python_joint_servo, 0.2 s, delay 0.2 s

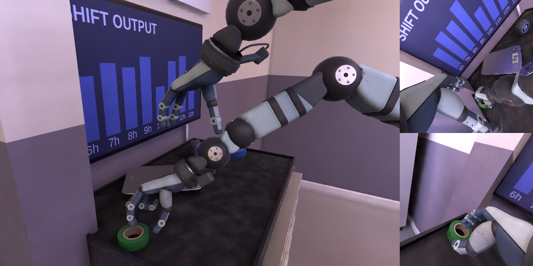R joints 118 -13 24 68 -8 0 7, 631 133 40, 3 47 -88, 92 32 21, 36, tips 13 15 104, 20 63 105, 5 64 105, -9 34 55. L joints 149 10 52 85 58 -24 -16, 555 78 246, 0 0 -100, -100 0 0, 81, tips 13 10 103, 18 -89 104, 3 -89 105, -11 -90 102. Torso joints 745. Camera 352 440 357, 44 -85 -29, -88 -47 2
right.servo_j([2.064, -0.231, 0.414, 1.192, -0.142, -0.002, 0.115])
right.gripper.move(0.036)
right.move_thumb(0.013, 0.015, 0.104)
right.move_index(0.020, 0.063, 0.105)
right.move_middle(0.005, 0.064, 0.105)
right.move_ring(-0.009, 0.034, 0.055)
left.servo_j([2.603, 0.178, 0.908, 1.485, 1.010, -0.425, -0.271])
left.gripper.move(0.081)
left.move_thumb(0.013, 0.010, 0.103)
left.move_index(0.018, -0.089, 0.104)
left.move_middle(0.003, -0.089, 0.105)
left.move_ring(-0.011, -0.090, 0.102)
torso.move(0.745)

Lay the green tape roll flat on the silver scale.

right.servo_j([2.019, -0.230, 0.413, 1.183, -0.147, 0.024, 0.087])
right.move_index(0.020, 0.064, 0.105)
right.move_ring(-0.009, 0.034, 0.056)
left.servo_j([2.605, 0.179, 0.909, 1.488, 1.011, -0.425, -0.269])
